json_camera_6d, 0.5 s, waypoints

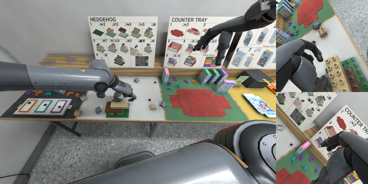R 280 -153 373, 0 64 77, -25 -75 62, 96, tips 17 -13 122, 29 106 123, 6 107 125, -18 107 121. L -77 46 522, -15 63 76, -97 6 -24, 24, tips 17 -19 109, 26 -74 109, 6 -44 75, -13 -40 66. Head -14 51. Camera 497, 0 -63 -77
{"right": {"position": [0.280, -0.153, 0.373], "rotation": [-0.967, 0.194, -0.162, -0.253, -0.746, 0.616], "gripper": 0.096, "thumb": [0.017, -0.013, 0.122], "index": [0.029, 0.106, 0.123], "middle": [0.006, 0.107, 0.125], "ring": [-0.018, 0.107, 0.121]}, "left": {"position": [-0.077, 0.046, 0.522], "rotation": [0.199, 0.776, -0.599, -0.968, 0.060, -0.245], "gripper": 0.024, "thumb": [0.017, -0.019, 0.109], "index": [0.026, -0.074, 0.109], "middle": [0.006, -0.044, 0.075], "ring": [-0.013, -0.040, 0.066]}, "head": [-0.246, 0.884]}

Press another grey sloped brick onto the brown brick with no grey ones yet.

{"right": {"position": [0.280, -0.153, 0.373], "rotation": [-0.967, 0.195, -0.162, -0.254, -0.746, 0.616], "gripper": 0.096, "thumb": [0.017, -0.013, 0.122], "index": [0.029, 0.106, 0.124], "middle": [0.006, 0.107, 0.125], "ring": [-0.018, 0.107, 0.121]}, "left": {"position": [-0.019, 0.023, 0.500], "rotation": [0.388, 0.729, -0.564, -0.915, 0.228, -0.334], "gripper": 0.025, "thumb": [0.017, -0.017, 0.108], "index": [0.026, -0.075, 0.109], "middle": [0.006, -0.044, 0.075], "ring": [-0.013, -0.040, 0.066]}, "head": [-0.246, 0.884]}
